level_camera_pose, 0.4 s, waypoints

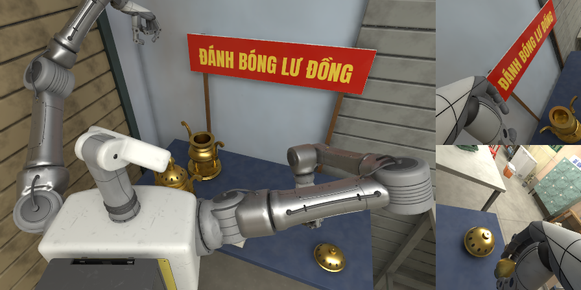R 290 791 564, -11 99 1, 39 6 -92, 28, tips 15 26 134, 26 70 135, 7 71 135, -11 47 60. L -269 299 999, 0 100 0, -80 0 -60, 15, tips 16 -28 122, 18 -73 123, 7 -47 80, -11 -43 71. Base. Camera 944, -2 62 78, 100 3 0
R573698391489599501539506408028t500500500i500500500m500500500r500500500 L433575500500600500420500440015t500500500i500500500m500500500r500500500 B500500500

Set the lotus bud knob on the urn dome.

R589700379497600501510501400014t500518496i499493498m499490497r500499500 L433575500500600500420499440015
